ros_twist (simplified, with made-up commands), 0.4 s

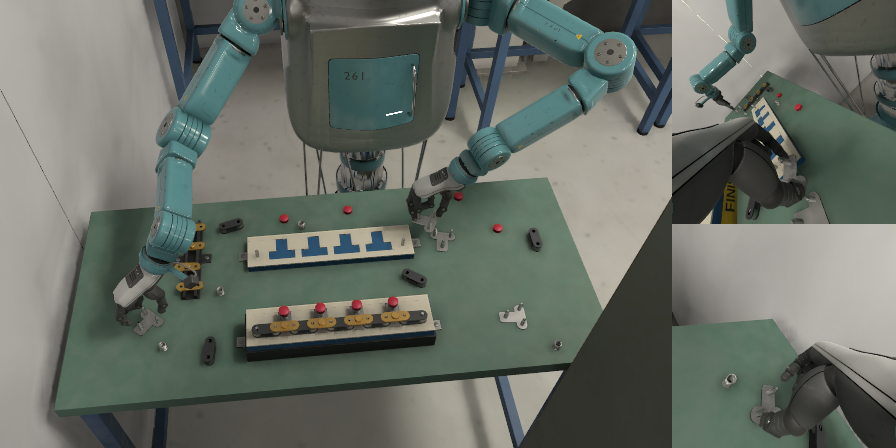R 541 -516 47, 0 0 -100, 34 -94 0, 34, tips 15 13 124, 16 80 125, 6 43 74. L 351 98 70, 5 0 -100, 3 100 0, 25, tips 15 -20 124, 15 -74 125, 6 -45 63. Base. Camera 1254 -188 1170, -63 6 -78, 10 100 -1

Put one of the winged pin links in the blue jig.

right_twist: {linear: {x: 0.000, y: 0.000, z: 0.000}, angular: {x: 0.00, y: 0.00, z: 0.00}}
right_gripper: {position: 0.034}
right_thumb: {thumb_x: 0.000, thumb_y: 0.000, thumb_z: 0.000}
right_index: {index_x: 0.000, index_y: 0.000, index_z: 0.000}
right_middle: {middle_x: 0.000, middle_y: 0.000, middle_z: 0.000}
left_twist: {linear: {x: 0.024, y: -0.124, z: -0.001}, angular: {x: -0.01, y: -0.03, z: -0.70}}
left_gripper: {position: 0.009}
left_thumb: {thumb_x: 0.000, thumb_y: 0.000, thumb_z: 0.000}
left_index: {index_x: 0.000, index_y: 0.000, index_z: 0.000}
left_middle: {middle_x: 0.000, middle_y: 0.000, middle_z: 0.000}
cmd_vel: {linear: {x: 0.000, y: 0.000}, angular: {z: 0.000}}
